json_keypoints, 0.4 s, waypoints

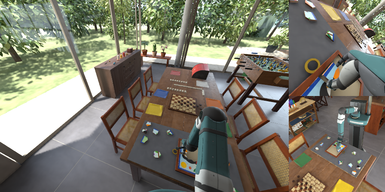R 511 -104 817, -14 -7 -99, 99 -11 -13, 34, tips 15 13 125, 15 79 126, 6 45 63. Base. Camera 27 182 1744, 79 9 -61, 11 -99 0
{"arm": {"points": [527.7, -95.5, 935.9, 484.2, -100.7, 821.0, 537.5, -106.6, 813.8], "thumb": [15.4, 12.8, 124.5], "index": [15.0, 79.3, 125.6], "middle": [6.4, 44.6, 63.2]}, "base": [0.0, 0.0, 0.000]}

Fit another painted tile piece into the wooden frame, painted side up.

{"arm": {"points": [527.7, -97.3, 935.9, 492.0, -103.5, 819.8, 530.3, -107.7, 814.8], "thumb": [15.4, 24.7, 123.4], "index": [16.0, 68.1, 124.5], "middle": [6.4, 44.7, 63.1]}, "base": [0.1, 0.0, 0.000]}
